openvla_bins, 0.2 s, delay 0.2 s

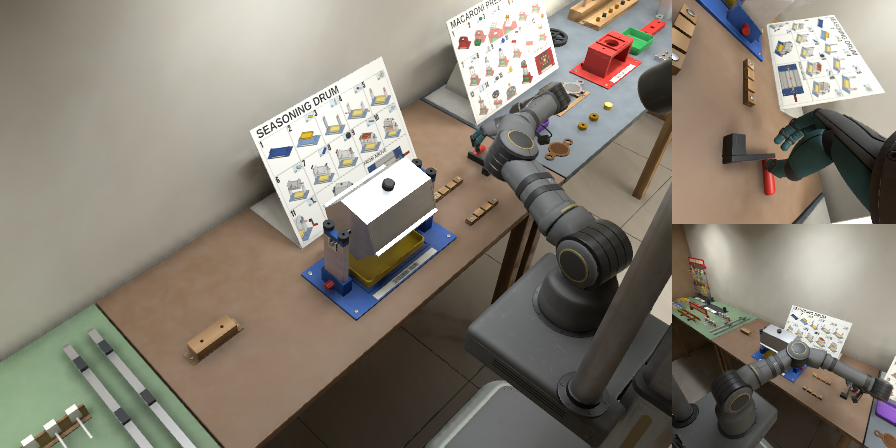R 386 -198 1656, -13 50 85, -99 -6 -12, 22, tips 13 22 104, 20 56 105, 6 56 105. Base. Camera 1116, -1 -69 -72

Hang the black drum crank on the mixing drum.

128 130 130 147 98 102 71 128 128 128 128 128 128 128 128 128 128 128 128
